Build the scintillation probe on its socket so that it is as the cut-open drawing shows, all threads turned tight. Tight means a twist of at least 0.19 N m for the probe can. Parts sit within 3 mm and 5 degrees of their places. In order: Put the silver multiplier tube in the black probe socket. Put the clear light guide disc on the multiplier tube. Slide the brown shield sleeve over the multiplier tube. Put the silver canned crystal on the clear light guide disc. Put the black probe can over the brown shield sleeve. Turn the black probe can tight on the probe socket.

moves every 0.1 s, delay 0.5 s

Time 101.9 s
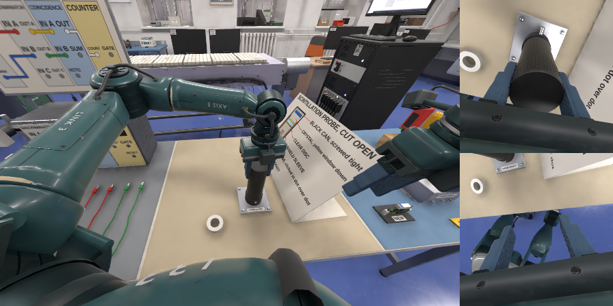C541 R558564289476596514596523514060e626540238 L519594324501600501599499516053e444532325 E518541

hold
L500500500500503500500
hold
hold
L500500500500501500522
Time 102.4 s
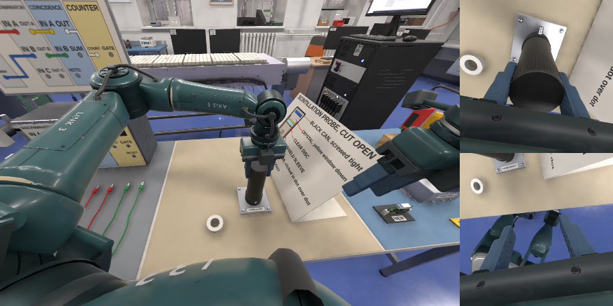C541 R558564289476596514596523514060e626540238 L519594324501600501600499509053e444532325 E518541

hold
hold
hold
hold
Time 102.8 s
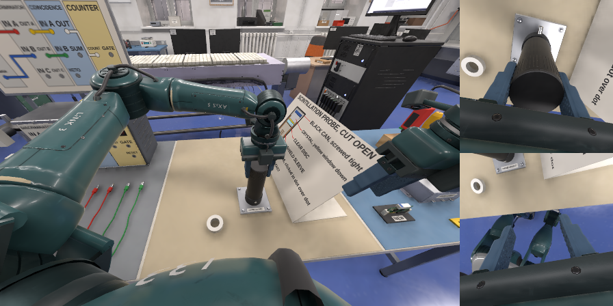C541 R558564289476596514596523514060e626540238 L519594324501600501600499507053e444532325 E518541

hold
L500499500
L500496500
L500491501
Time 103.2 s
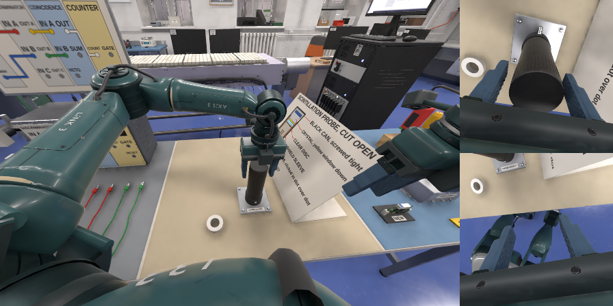C541 R558564289476596514596523514060e626540238 L519594324501600501600499506075e444532325 E518541

L500483501
L499475500
L497468499
L493463500
L486463500e486480494
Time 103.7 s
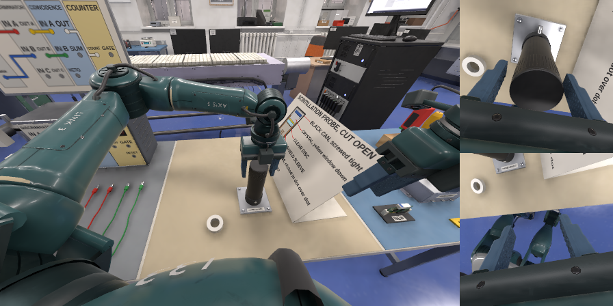C541 R558564289476596514596523514060e626540238 L519593324501600501600499506075e444532325 E518541

L479466500
L475474499
L474482499
L478491500
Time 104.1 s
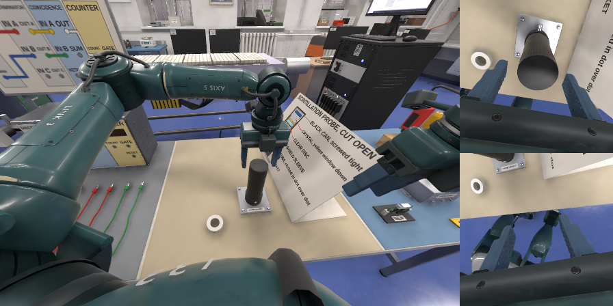C541 R558564289476596514596523514060e626540238 L518581324501600501600499506075e443528324 E518541

L484498500
L492500500
L498500500
hold
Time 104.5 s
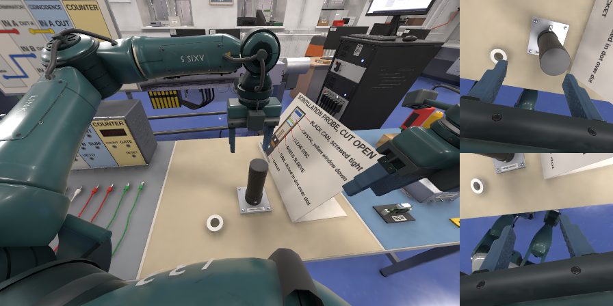C541 R558564289475596514596523514060e626540238 L509568324501600501600499506075e435521322 E518541

hold
hold
hold
hold
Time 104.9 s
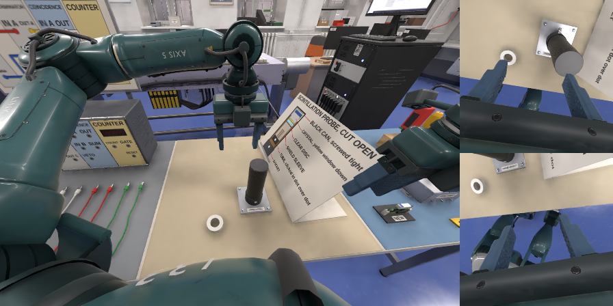C541 R558564289476596514596523514060e626540238 L503567324501600501600499506075e428520321 E518541

hold
hold
hold
hold
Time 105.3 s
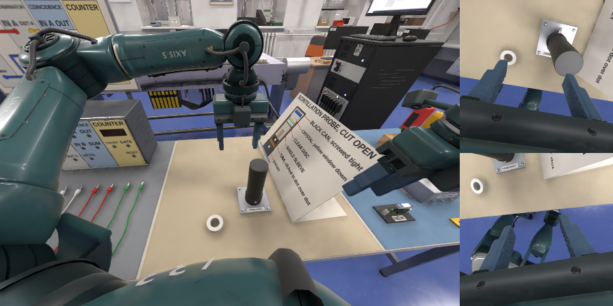C541 R558564289476596514596523514060e626540238 L503567324500600501600500506075e428520321 E518541

hold
hold
hold
hold
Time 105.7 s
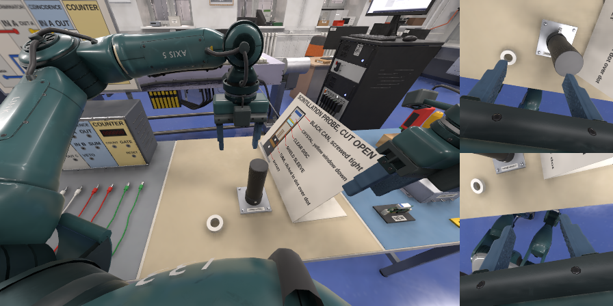C541 R558564289476596514596523514060e626540238 L503567324500600501600500506075e428520321 E518541

done
